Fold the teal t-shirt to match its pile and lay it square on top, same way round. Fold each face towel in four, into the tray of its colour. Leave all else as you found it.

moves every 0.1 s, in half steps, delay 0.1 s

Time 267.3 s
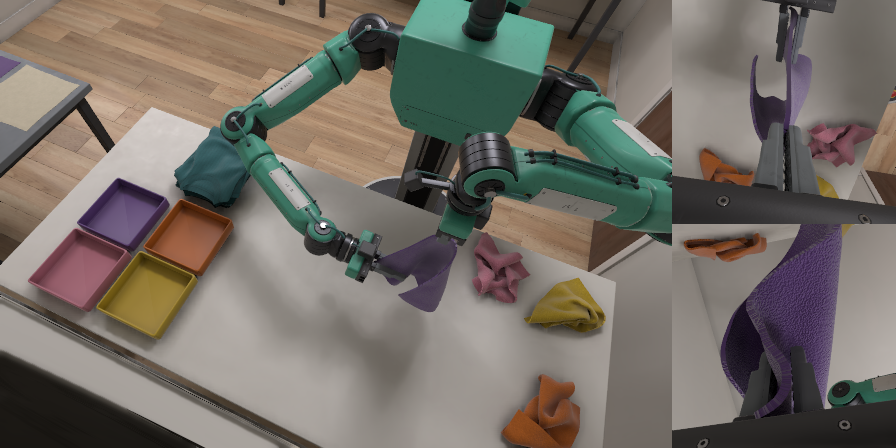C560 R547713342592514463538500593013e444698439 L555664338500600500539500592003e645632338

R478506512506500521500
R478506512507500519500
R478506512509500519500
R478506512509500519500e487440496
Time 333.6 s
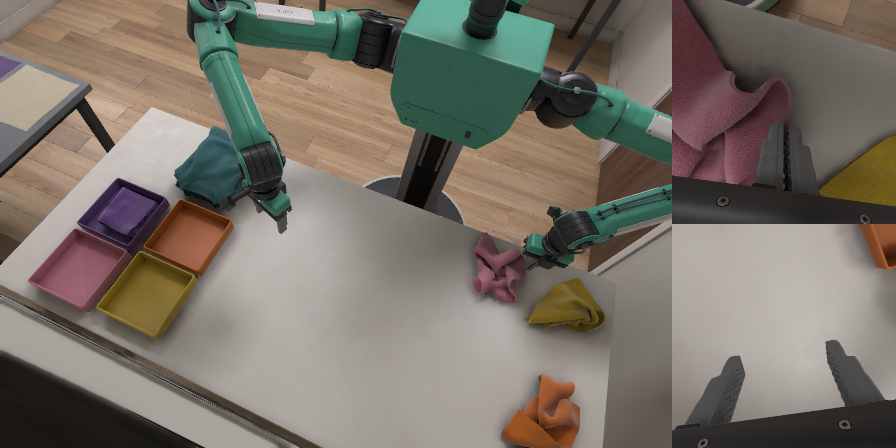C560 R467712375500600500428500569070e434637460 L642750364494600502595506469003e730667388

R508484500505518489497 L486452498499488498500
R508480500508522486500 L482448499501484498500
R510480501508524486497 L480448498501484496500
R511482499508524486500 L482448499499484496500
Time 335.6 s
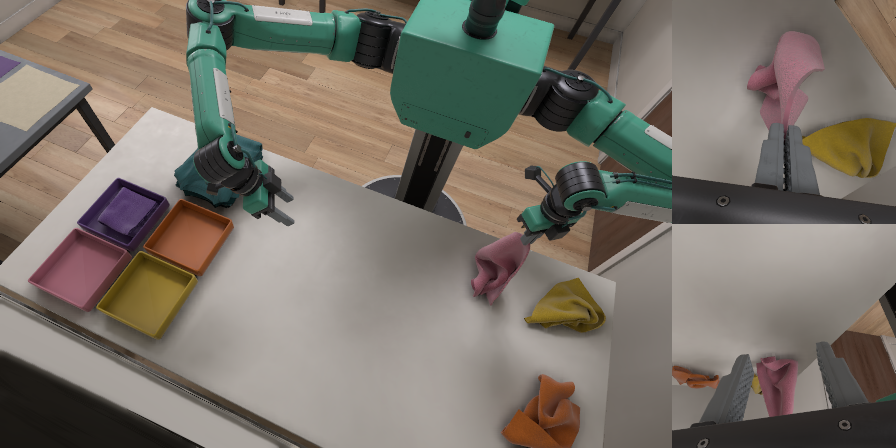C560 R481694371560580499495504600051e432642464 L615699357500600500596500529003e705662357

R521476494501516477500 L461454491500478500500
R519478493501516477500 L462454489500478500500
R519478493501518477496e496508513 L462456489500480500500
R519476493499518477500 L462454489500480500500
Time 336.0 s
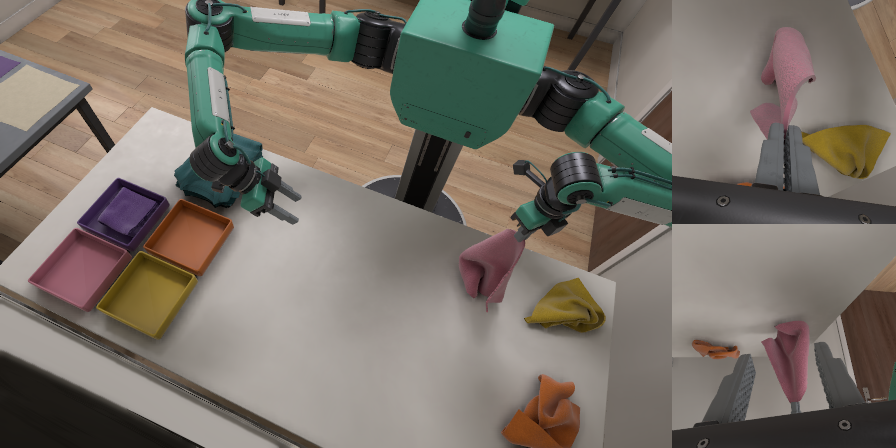C560 R486689369573568491510503599047e431644466 L605689354500600500590500544003e695658349

R519476493499518477500 L462454489499478502500e457472477
R519476493501518477500 L461454491499478502500e458460481
R521478494501516477500 L461458491500480500500e460448486
R524482490498512479500 L460466488500482500500e460458486
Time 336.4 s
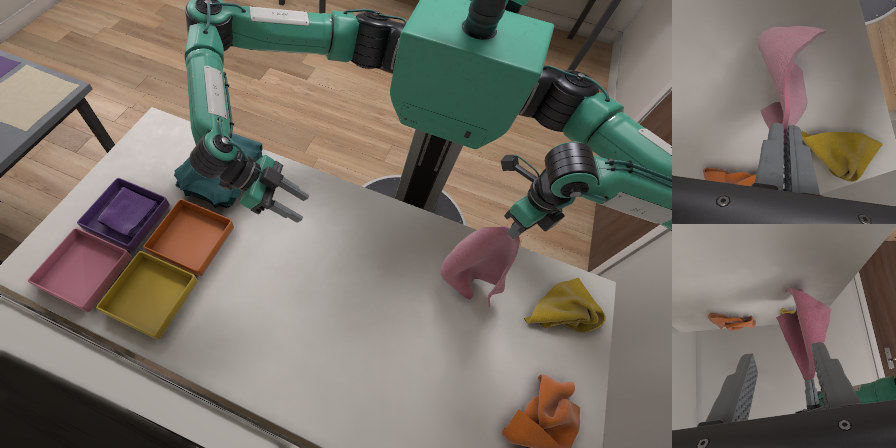C560 R489684367580557482521501598047e430647470 L598680352500600500583500556003e686649345

R529484488495508482497 L458474486500482500500
R534484485494506484500 L458480486500482500500
R534486485494504486500 L458480486499482502500e460476488
R531484486494504486500 L456480487498484501500e457472489
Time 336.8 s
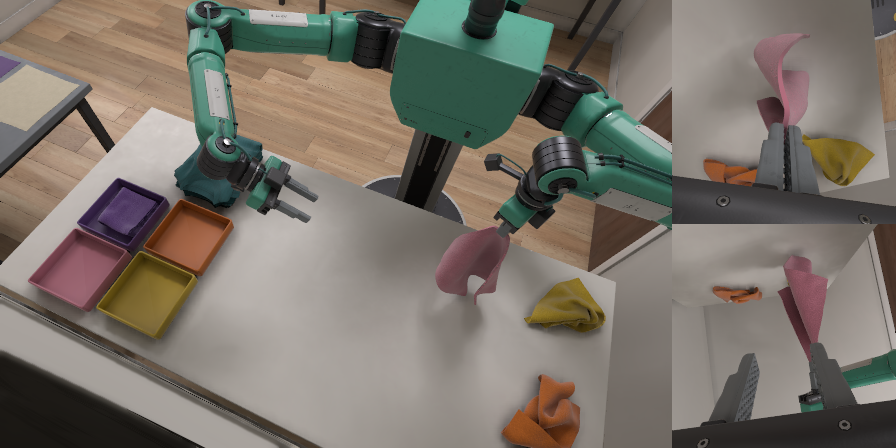C560 R495681364586545475527500596044e430649469 L589675349500600501575499567003e677644343

R531484486494506484500 L456480487498484499500e455476489
R531486486494506484500 L458480487500482500500
R531486486496506484497 L458480487499482502500
R531484486496506484500 L458480486499484502500
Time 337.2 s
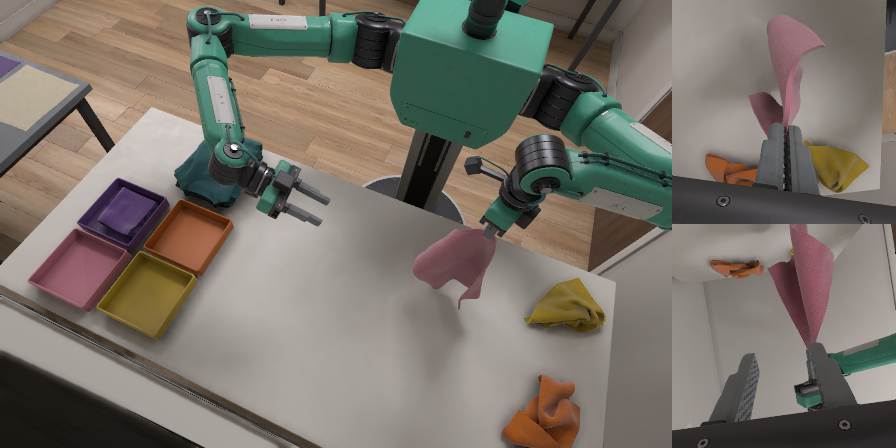C560 R501678361589534471531501595044e429652467 L579671345500600500566500575003e668639341

R531484486494506484500 L458480486500484500500
R531484486494506486500 L458480487500482500500e456468500
R533486487494506486500 L456480487500482500500e459456505
R533484487494504484500 L458478487499484502500e459464505
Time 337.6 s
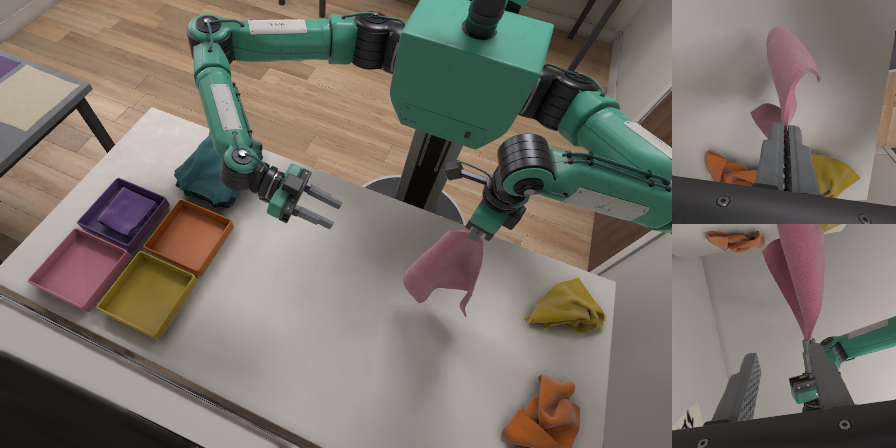C560 R508675357591522465535500593041e430656465 L569667342501600500555499584003e659633340

R531486488494504484500 L460480488499484502500e456480500
R524490490 L468486488499488502500e463490497
R516492494497502495500 L477492493500492500500
R514494496497500495500 L483496495500492500500
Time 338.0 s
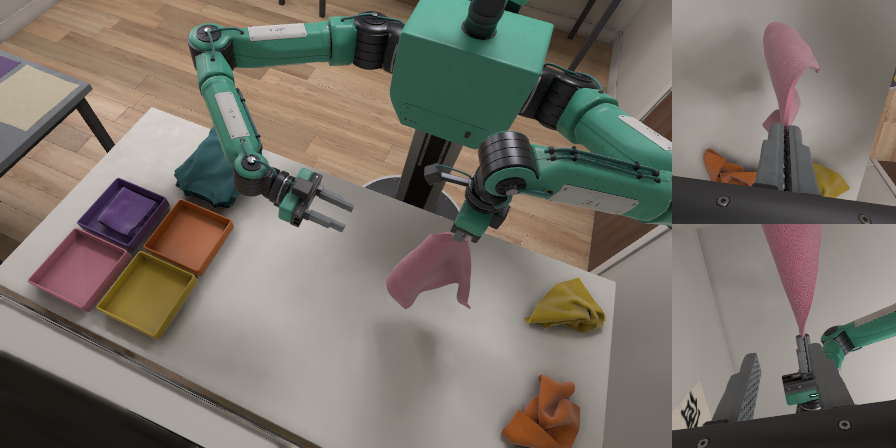C560 R513673355592514463537500593041e430659462 L562664339500600500548500588003e652629340

R513496498 L482496497498492499500
R512496495499500498500 L483496495498494501500
R513494498499500498500 L483496495499494502500
R513494498499500496500 L483496495500494500500
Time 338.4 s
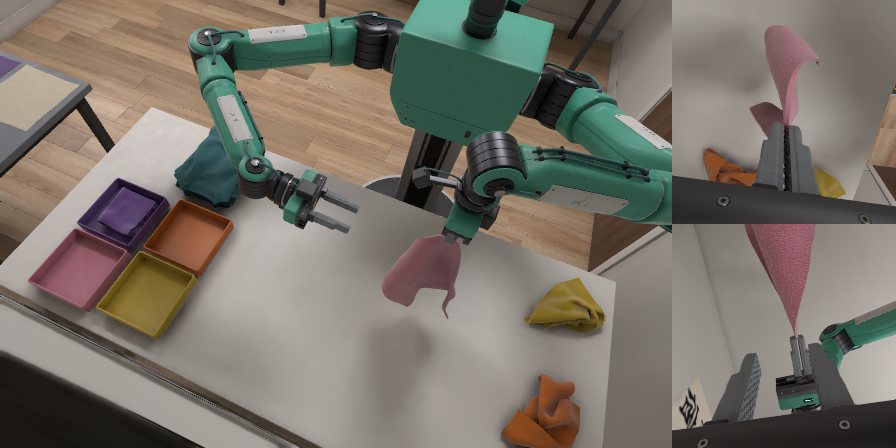C560 R515673354592511463537500593041e430660460 L557664338500600499543501590002e648629340

R513494498 L484496497500494500500
L490496499
hold
R504498501
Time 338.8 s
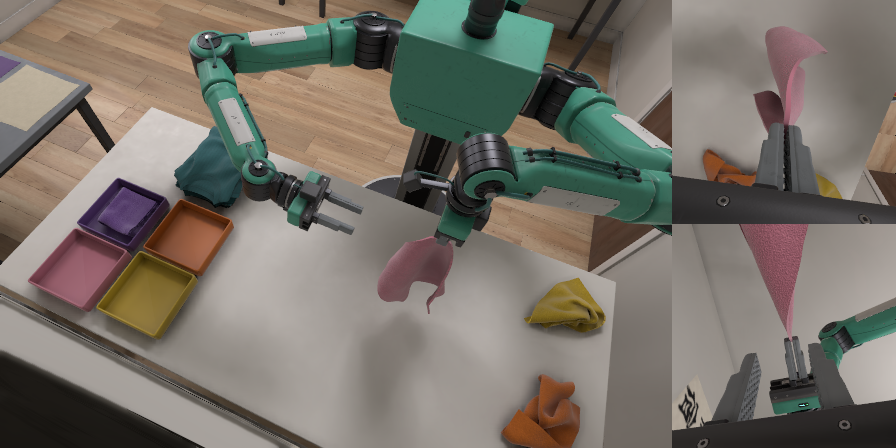C560 R517672353593509463537500593041e431661460 L554663337500600500540500592002e645628340

hold
hold
hold
L504498501
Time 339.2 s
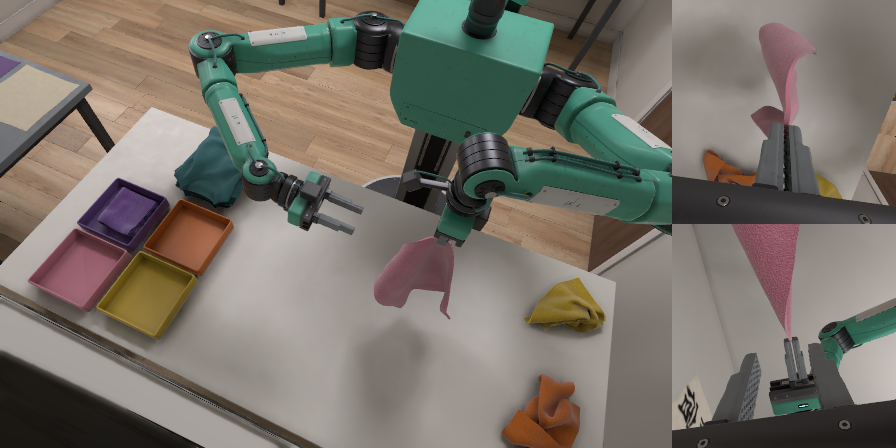C560 R517672353592509463537500593041e431661459 L554663337500600500540500591002e645628340

R506498502
hold
hold
hold
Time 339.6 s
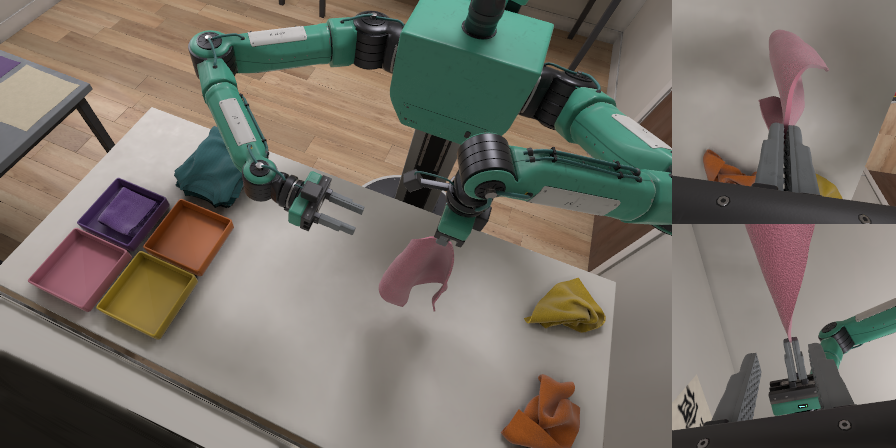C560 R517672353592509463537500593041e431661459 L554663337500600500540500591002e645628340

hold
hold
hold
hold
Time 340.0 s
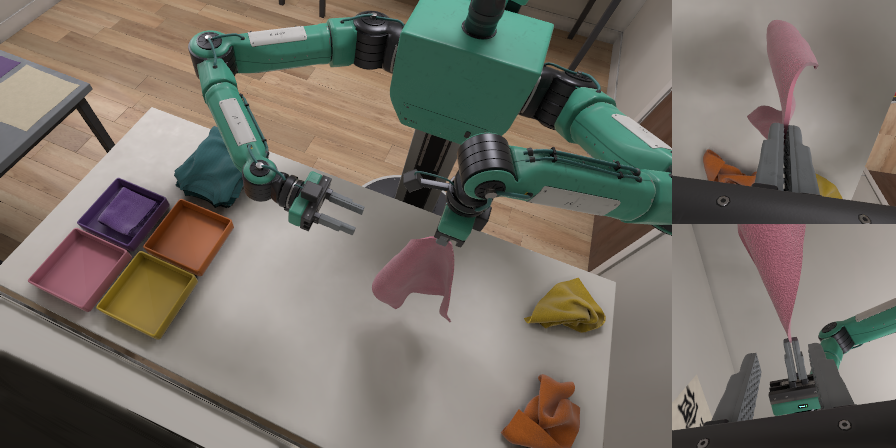C560 R517672353592509463537500593041e431661459 L554663337500600500540500591002e645628340

hold
hold
hold
hold
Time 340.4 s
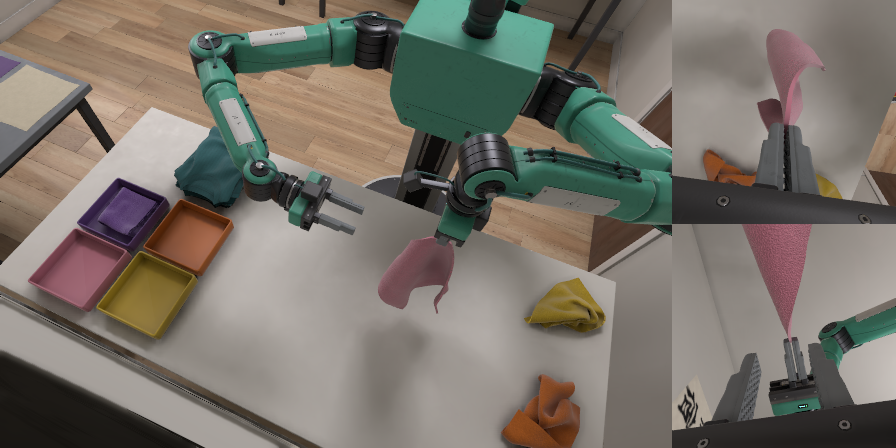C560 R517672353592509463537500593041e431661459 L554663337500600500540500591002e645628340

hold
hold
hold
hold
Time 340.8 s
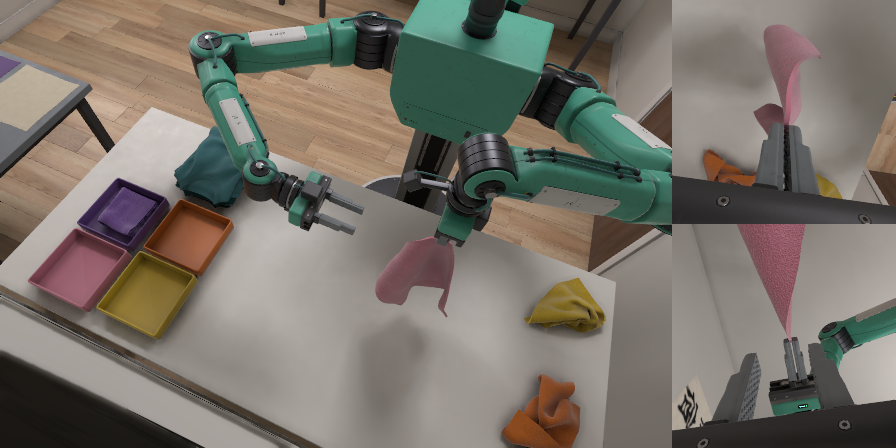C560 R517672353592509463537500593041e431661459 L554663337500600500540500591002e645628340

hold
hold
hold
hold
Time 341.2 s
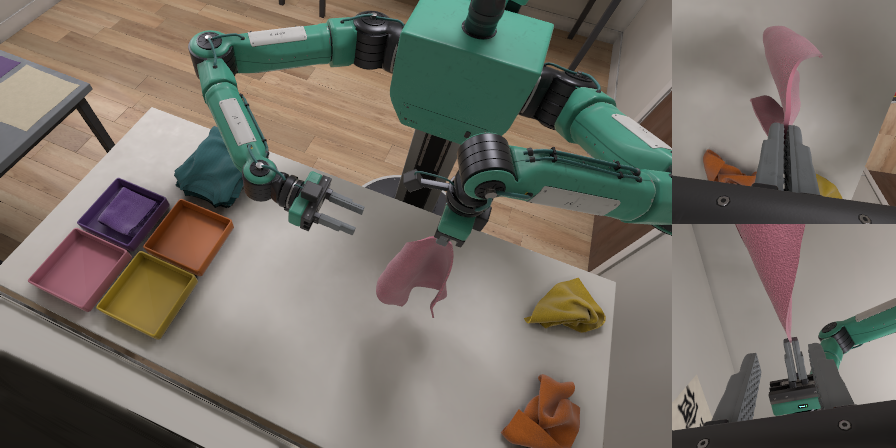C560 R517672353592509463537500593041e431661459 L554663337500600500540500591002e645628340

hold
hold
hold
hold
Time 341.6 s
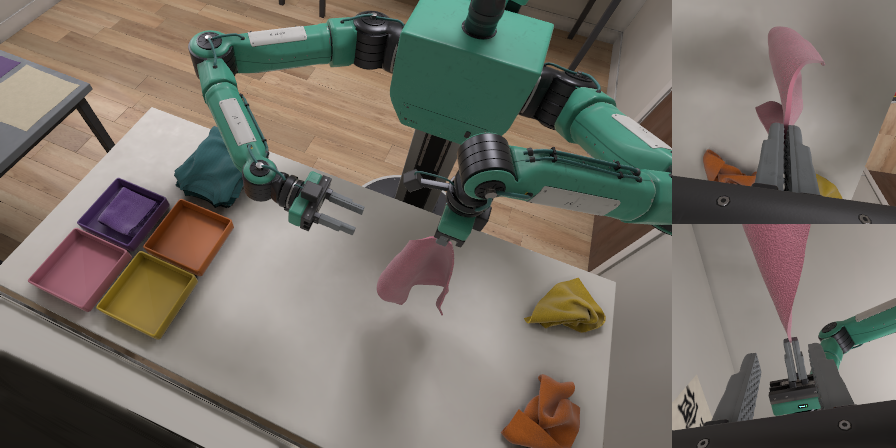C560 R517672353592509463537500593041e431661459 L554663337500600500540500591002e645628340

hold
hold
hold
hold
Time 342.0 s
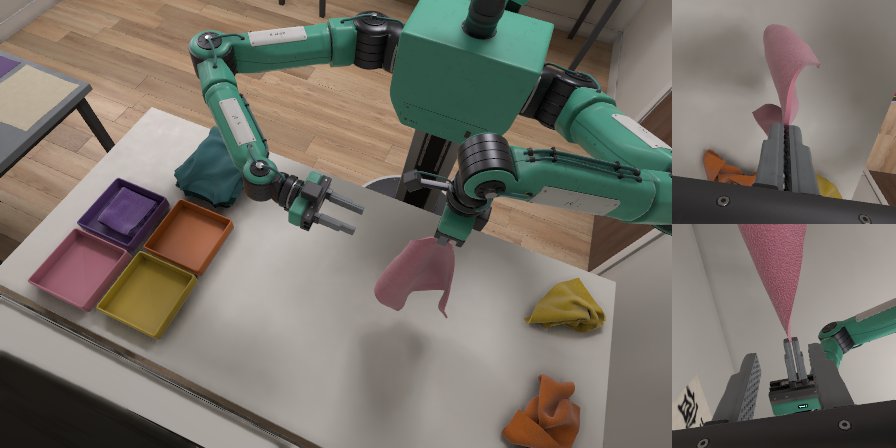C560 R517672353592509463537500593041e431661459 L554663337500600500540500591002e645628340

hold
hold
hold
hold
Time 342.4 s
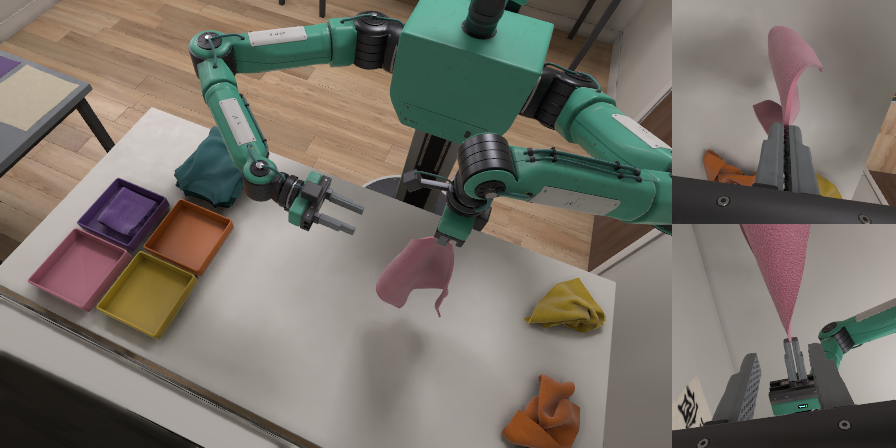C560 R517672353592509463537500593041e431661459 L554663337500600500540500591002e645628340

hold
hold
hold
hold
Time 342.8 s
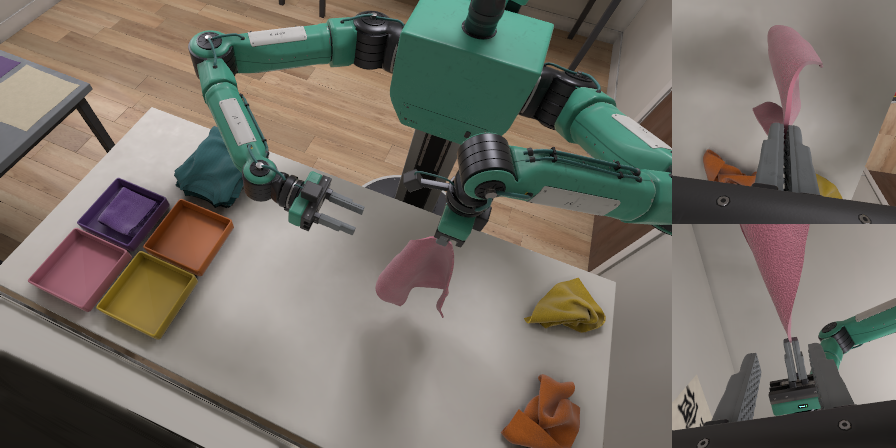C560 R517672353592509463537500593041e431661459 L554663337500600500540500591002e645628340

hold
hold
hold
hold
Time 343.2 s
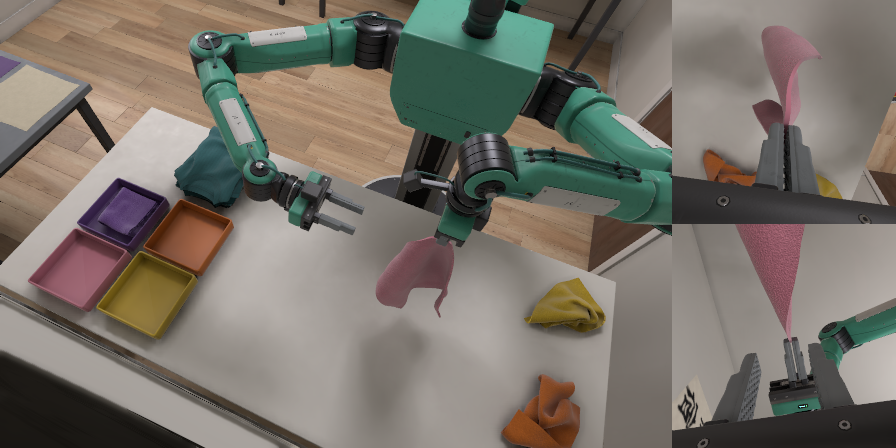C560 R517672353592509463537500593041e431661459 L554663337500600500540500591002e645628340

hold
hold
hold
R529496492e507498475
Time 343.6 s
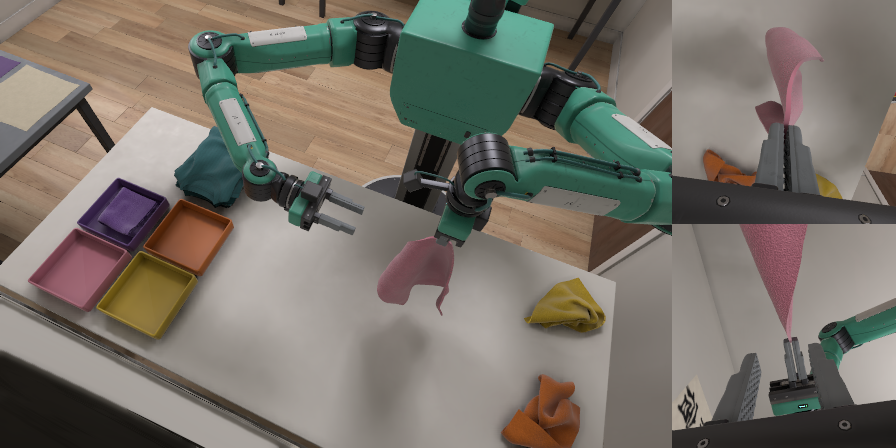C560 R517672353592509463537500593041e431661459 L554663337500600500540500591002e645628340

R556494481e513494458
R571492477e518494447
R571492477e517498449
R569492479e519496449
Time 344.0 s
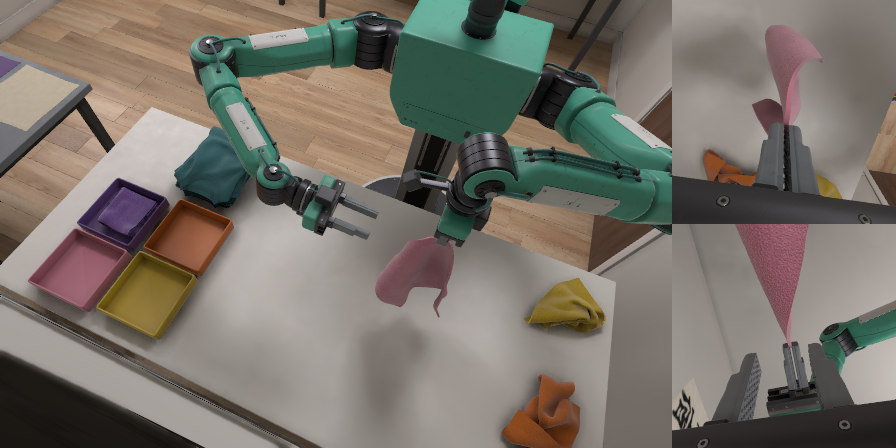C560 R530671348593509463537500593041e434660450 L555663337500600500540500591002e645629340

R567490478498502499500e522496448
R567494478e524496449
R567490478500500500497e527498445
R555496483e524498455
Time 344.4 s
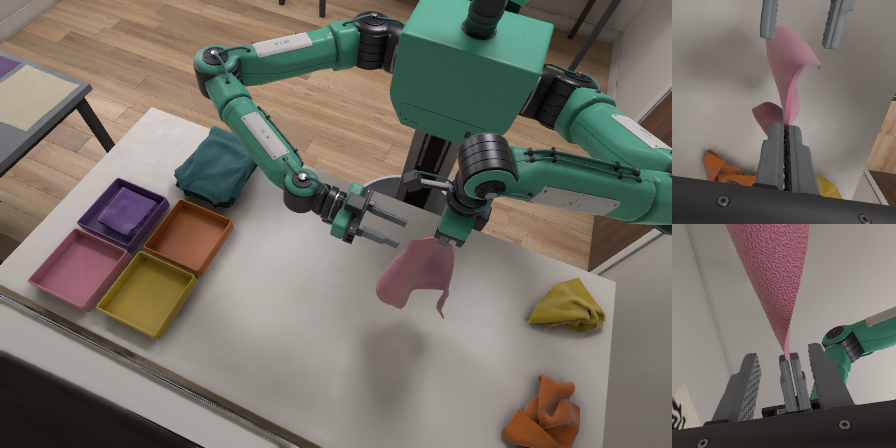C560 R542670344592509463537500593041e438658439 L554663337500600500540500591002e645628340

R541496487500500500497
R533498489
R533496489
R533498487
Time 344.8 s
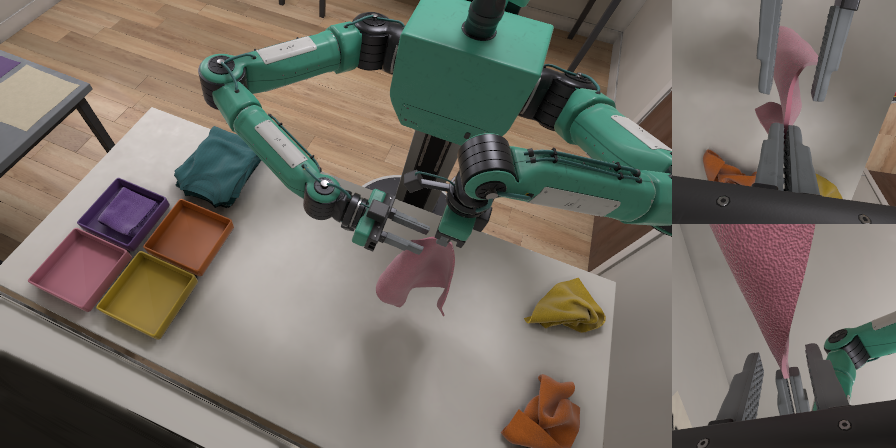C560 R550669341592509463537500593037e442658433 L555663337500600500540500591002e645629340

R533498487500500500495
R521500492
R510502495500500500495
R501502496
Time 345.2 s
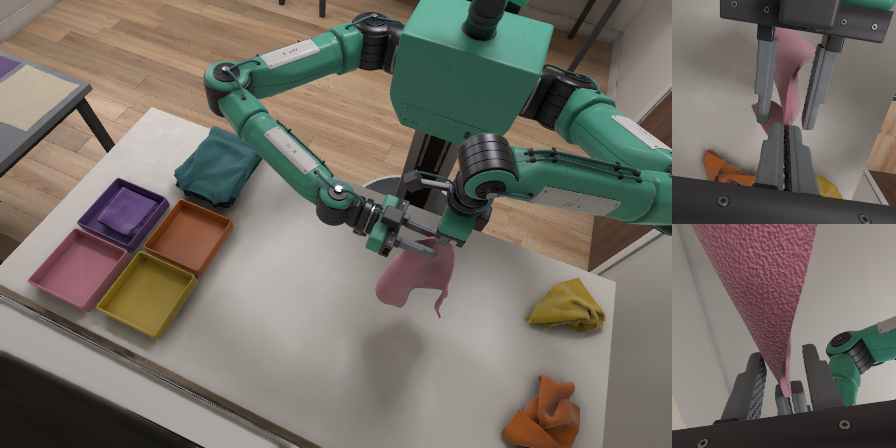C560 R556670338593509463537500593027e445658429 L555663337500600500540500591002e645629340

R501502498498502499495
R500504500
R502510501500500500495
R501520502
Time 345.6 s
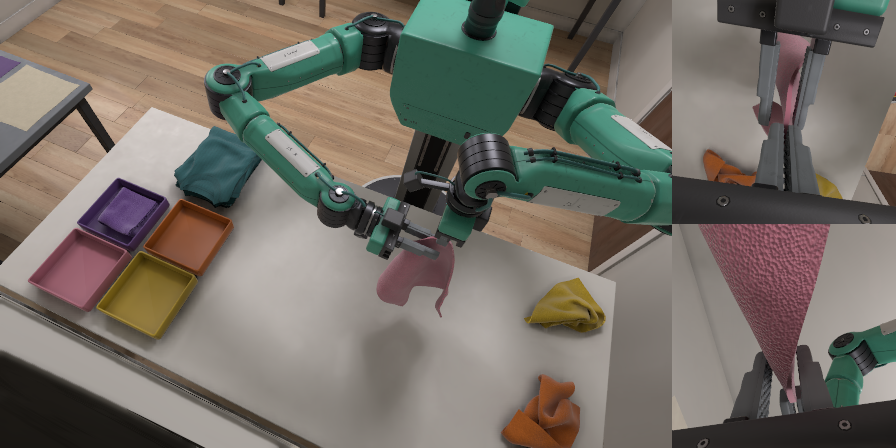C560 R556671337592509463538500593017e445660428 L555663337500600500540500591002e645629340

R501532502500500500496
R499538502
R501540502
R501538502
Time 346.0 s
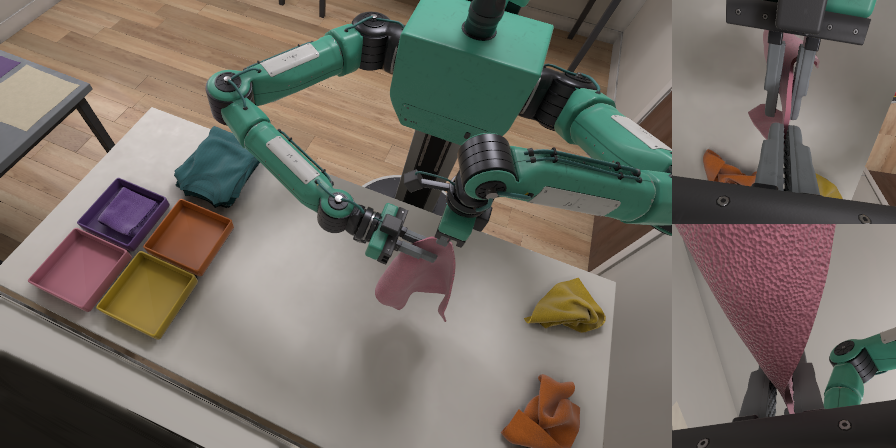C560 R556679337592509463538500593013e445666428 L555663337500600500540500591002e645629340

R501538502e503520497
R501540502e506520493
R501538502e506528495
R501540502e505534497
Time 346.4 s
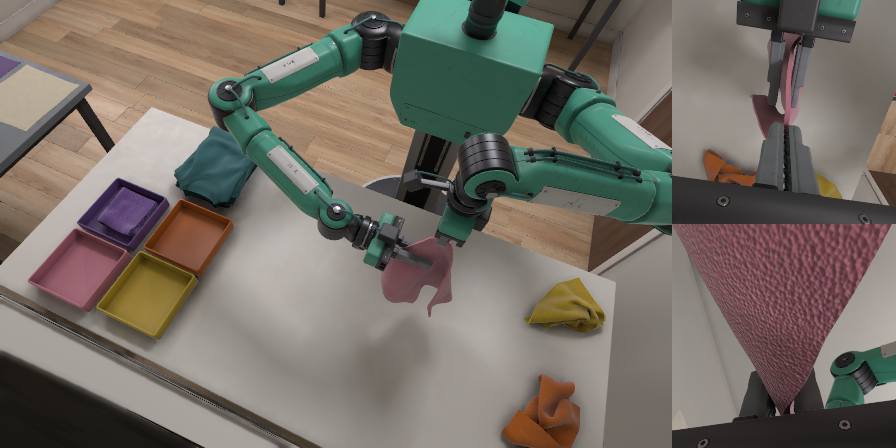C560 R556686337592508463538500593013e445671428 L555663337500600500540500591002e645629340

R501538502e504534499 L501498502
R496536505
R492532506
R489530507
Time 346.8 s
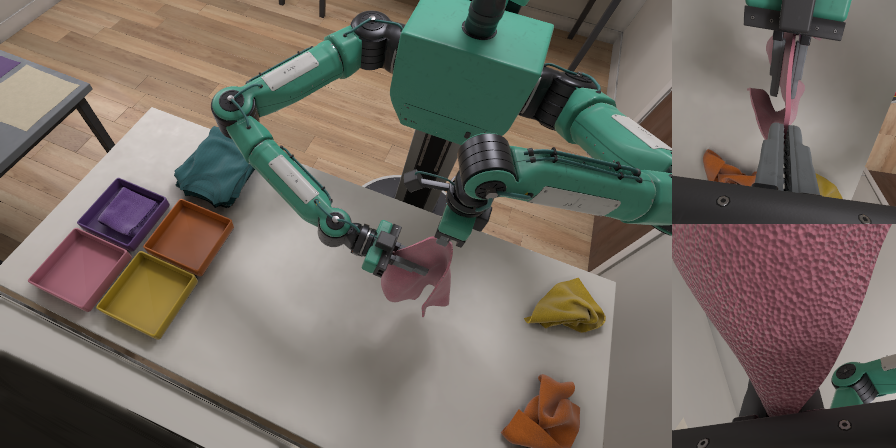C560 R555695337592509462538500593013e445677429 L555663337500600500540500591002e645628340

R489530507
R489532507
R488532507
R488532507
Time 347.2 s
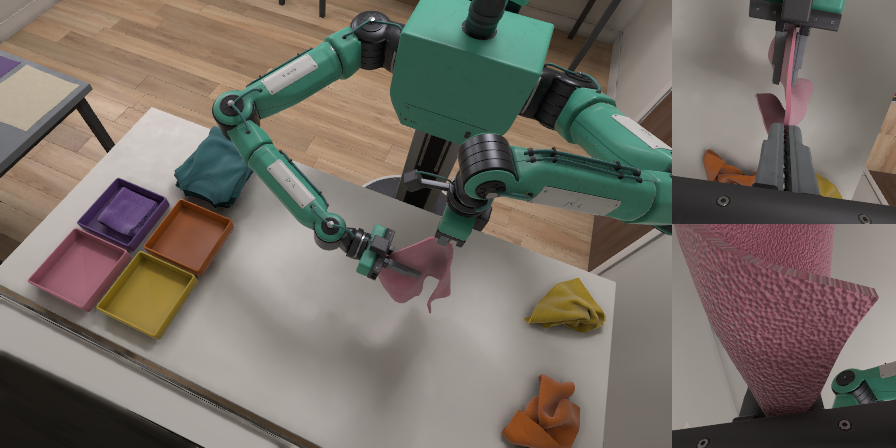C560 R553701338592508463538500593013e445682431 L555663337500600500540500591002e645629340

R489530507
R491530508
R491530508
R489532507
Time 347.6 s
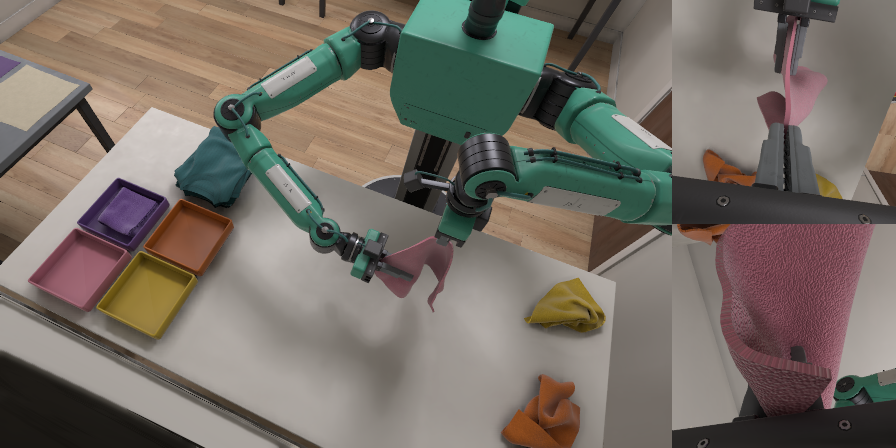C560 R550709340592508462538500593013e444686434 L555663337500600500540500591002e645629340

R488530507501500502500
R483520509503500509500e493480502
R478510512506500516500e487452500
R475504513507500519500e488442498
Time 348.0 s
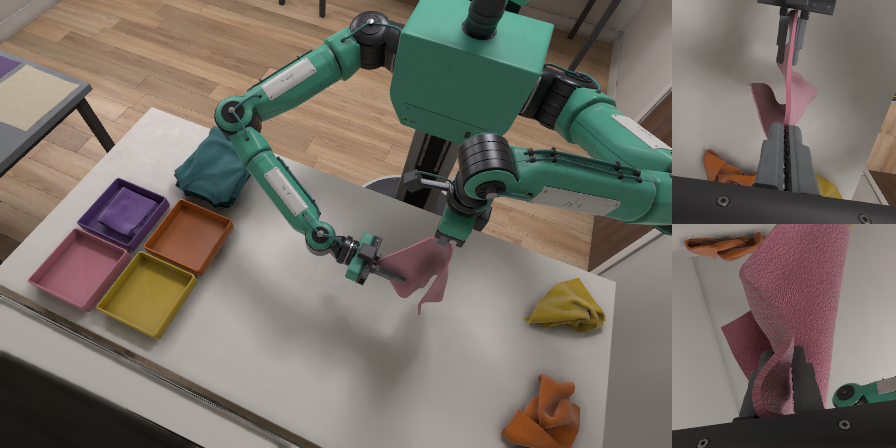C560 R546714341592515463538500593013e443683435 L555663337500600500540500591002e645629340

R475506513507500519500e490442499
R473506513507500519500
R473504513507500519500
R473504513509500519500
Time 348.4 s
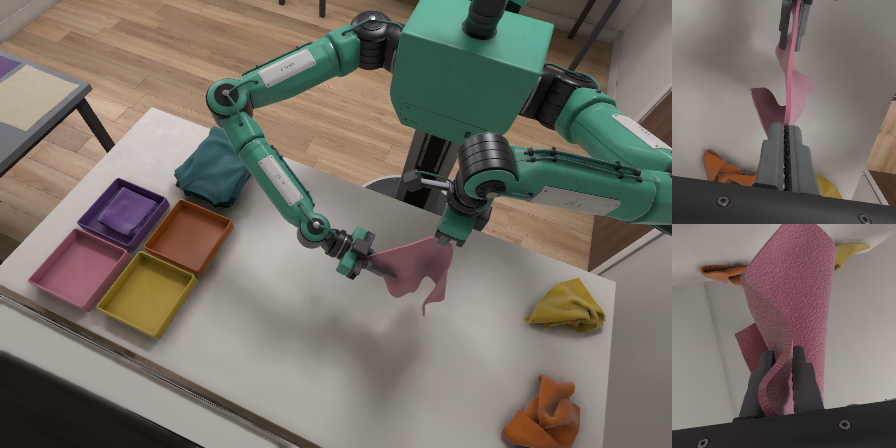C560 R540715344589529464538500593013e440671436 L555663337500600500540500591002e645628340

R477504514507500519500
R487502509505498512500
hold
R500500500
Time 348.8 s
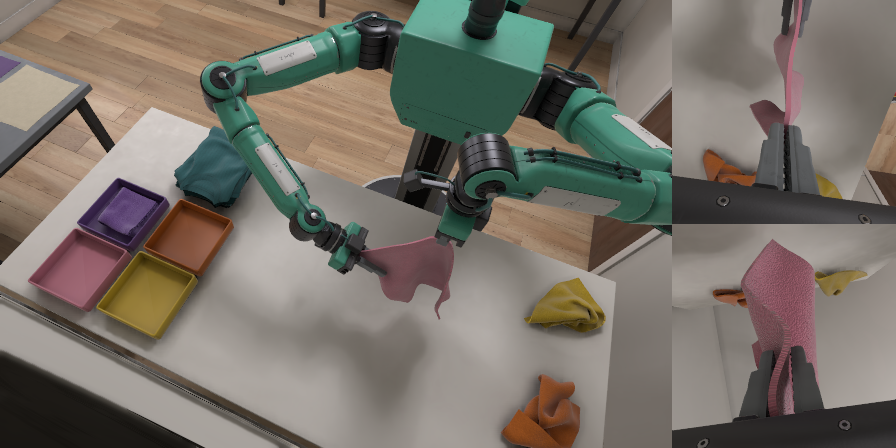C560 R537716345586537465537500593013e440663436 L555663337500600500540500591002e645628340

hold
hold
hold
hold
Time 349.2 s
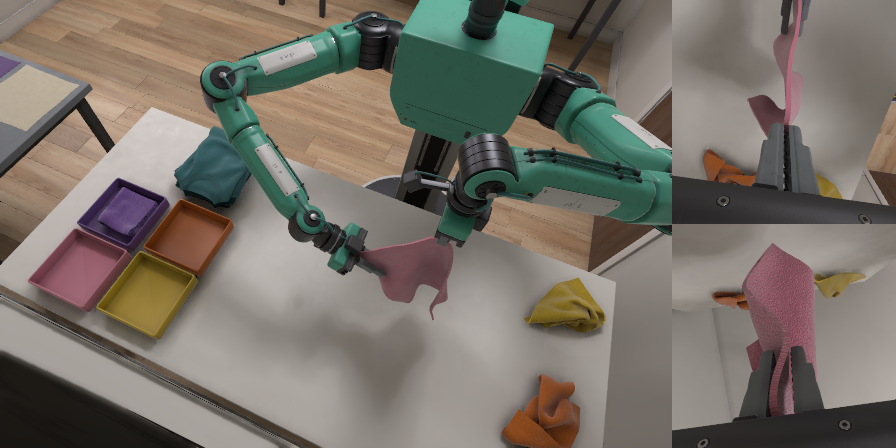C560 R537716345586537466537500593013e440663436 L555663337500600500540500591002e645628340

hold
hold
hold
hold
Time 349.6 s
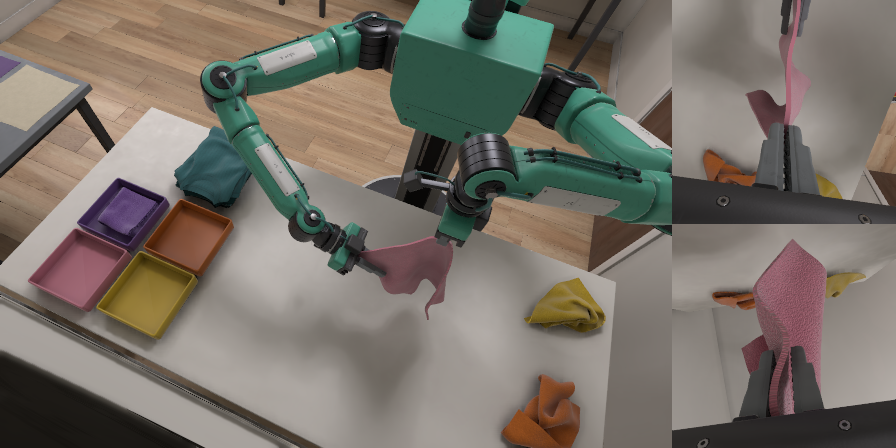C560 R537716345586537466537500593013e440663436 L555663337500600500540500591002e645628340

hold
R501498502
hold
hold
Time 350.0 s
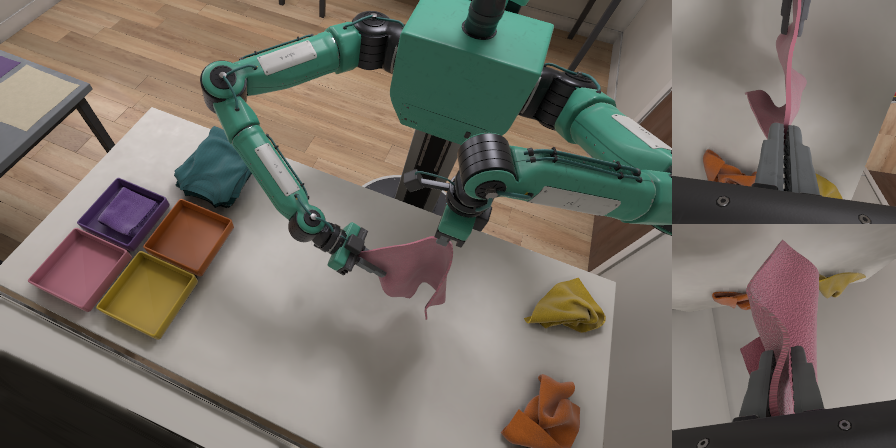C560 R537716345586537466537500593013e440663436 L555663337500600500540500591002e645628340

hold
hold
hold
hold
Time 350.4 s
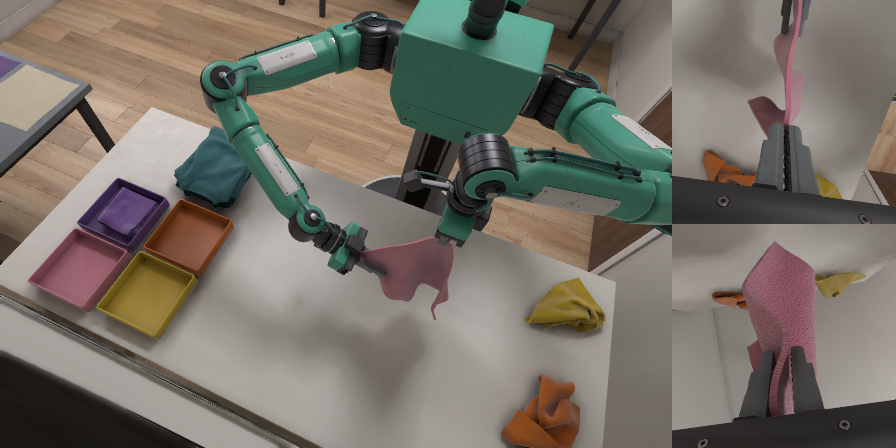C560 R537716345586537466537500593013e440663436 L555663337500600500540500591002e645628340

hold
hold
hold
hold
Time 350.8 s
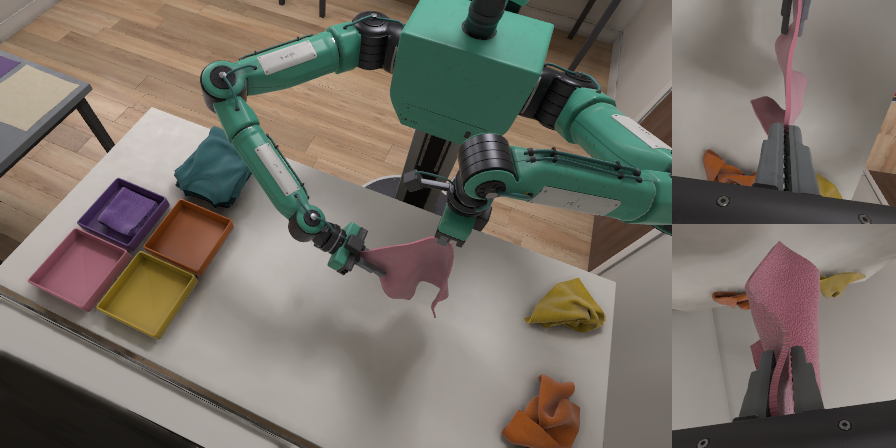C560 R537716345586537466537500593013e440663436 L555663337500600500540500591002e645628340

hold
hold
hold
hold
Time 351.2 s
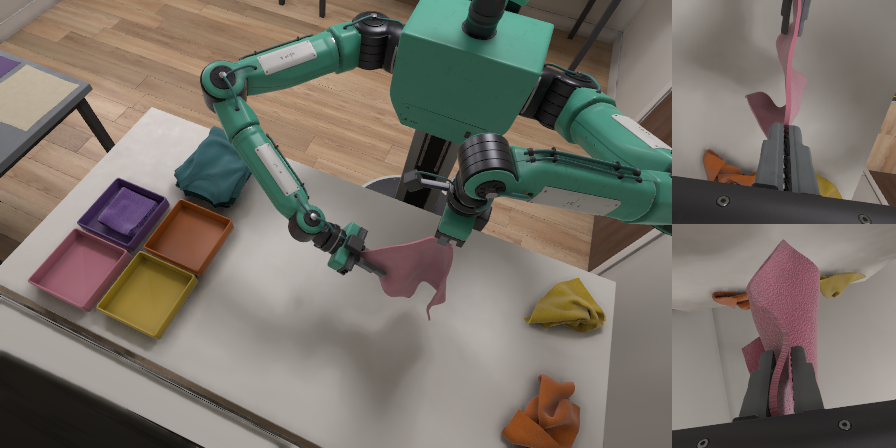C560 R537716345586537466537500593013e440663436 L555663337500600500540500591002e645628340

hold
hold
hold
hold
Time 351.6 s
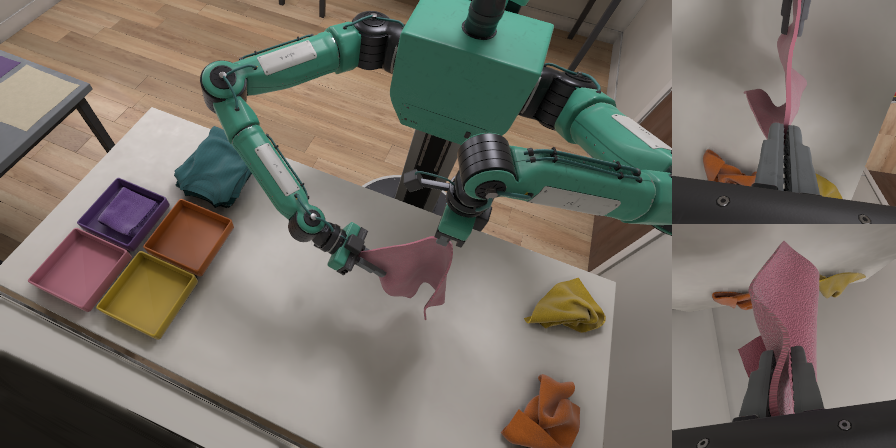C560 R537716345586537466537500593013e440663436 L555663337500600500540500591002e645628340

hold
hold
hold
hold
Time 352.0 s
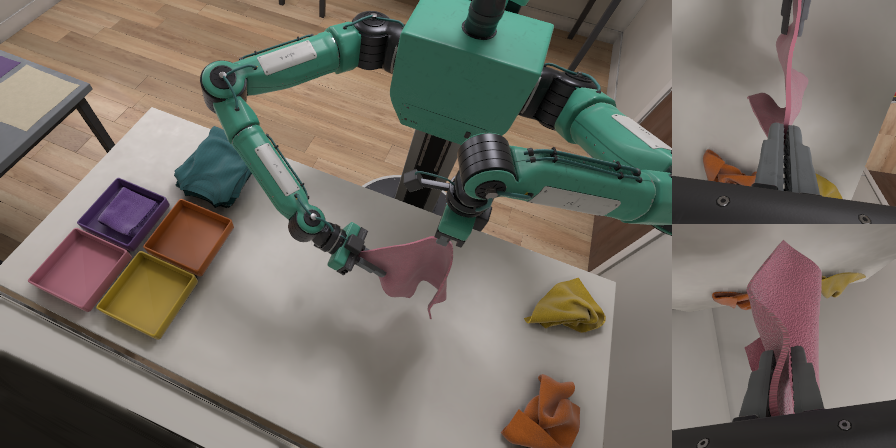C560 R537716345586537466537500593013e440663436 L555663337500600500540500591002e645628340

hold
hold
hold
hold
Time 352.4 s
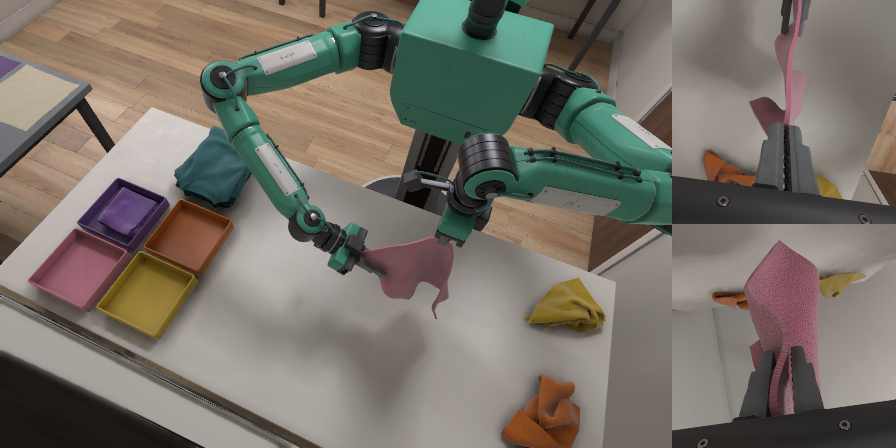C560 R537716345586537466537500593013e440663436 L555663337500600500540500591002e645628340

R492494506
R482488511
R475486513
R475486513
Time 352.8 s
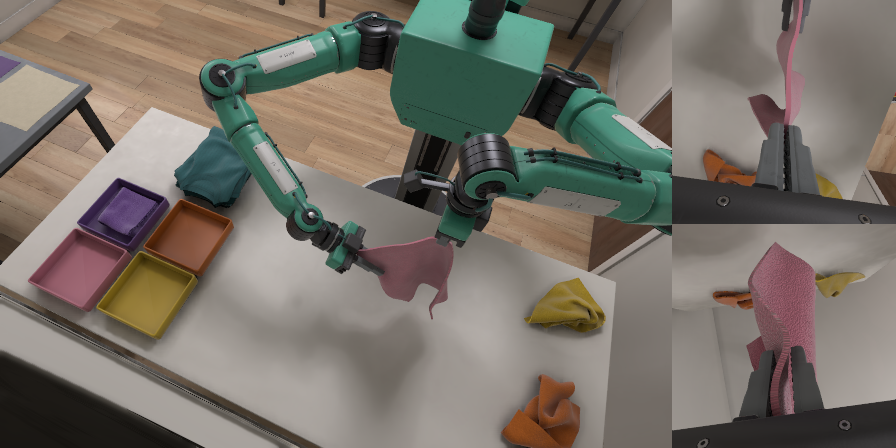C560 R534715346586537466537500593013e438662439 L555663337500600500540500591002e645628340

R475488513
R478488512
R487492509
hold
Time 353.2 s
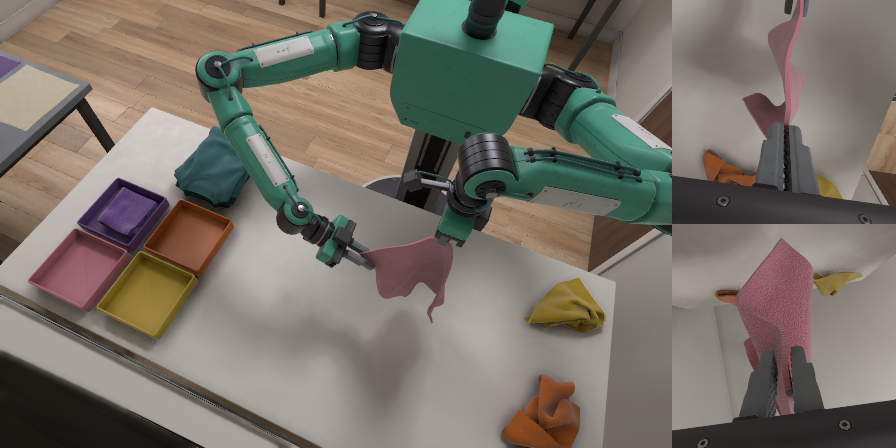C560 R529713349586537466537500593013e436661443 L555663337500600500540500591002e645628340

hold
hold
hold
hold
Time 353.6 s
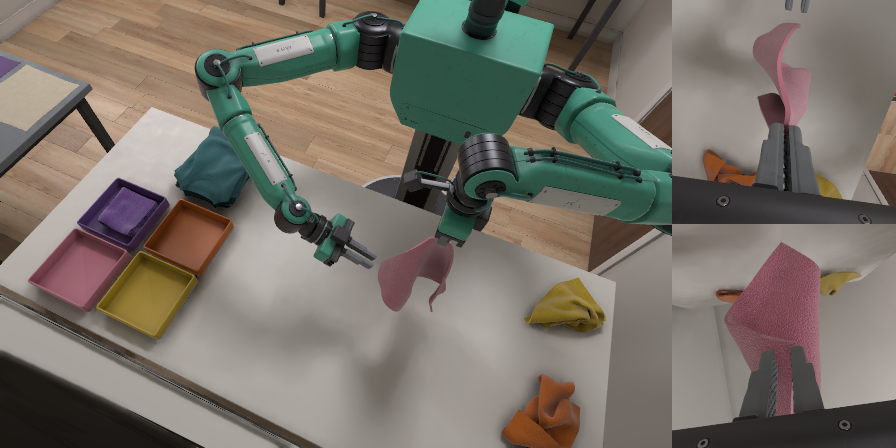C560 R529713349586537466537500593013e436661444 L555663337500600500540500591002e645628340

hold
hold
hold
hold
